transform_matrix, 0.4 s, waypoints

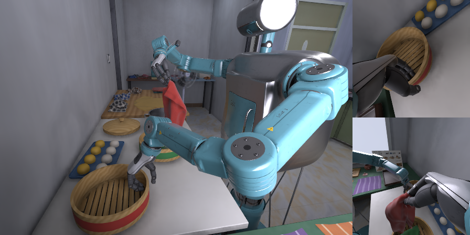R 409 -126 1154, -41 40 -82, 70 71 0, 0, tips 15 39 125, 22 49 125, 7 48 125. L 512 112 841, -30 -3 -95, -95 -8 31, 29, tips 15 -25 124, 21 -69 125, 4 -69 125. Base. Camera 510 601 1274, -18 -92 -36, -98 18 3
right matrix: -0.585 0.700 -0.409 0.409 0.576 0.714 0.398 -0.126 0.571 -0.002 -0.821 1.154; gripper: 0.000; thumb: 0.015 0.039 0.125; index: 0.022 0.049 0.125; middle: 0.007 0.048 0.125
left matrix: 0.088 -0.948 -0.305 0.512 -0.996 -0.083 -0.028 0.112 0.002 0.306 -0.952 0.841; gripper: 0.029; thumb: 0.015 -0.025 0.124; index: 0.021 -0.069 0.125; middle: 0.004 -0.069 0.125
base: 0.000 0.000 0.000

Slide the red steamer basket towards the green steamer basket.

right thumb: 0.019 0.069 0.111; index: 0.018 0.029 0.116; middle: 0.005 0.039 0.120
left matrix: 0.088 -0.948 -0.305 0.512 -0.996 -0.083 -0.028 0.112 0.001 0.306 -0.952 0.841; gripper: 0.017; thumb: 0.016 -0.031 0.124; index: 0.021 -0.062 0.125; middle: 0.004 -0.062 0.125
